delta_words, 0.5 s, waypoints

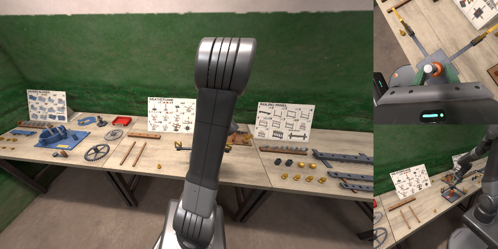R 100 558 513, -41 87 28, 56 0 83, 47. Base. Head 7 38. Camera 736, 0 61 79, 100 0 0

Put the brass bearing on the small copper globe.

R right 3 up 8 near 2 tipaway 0 open 10 E499500
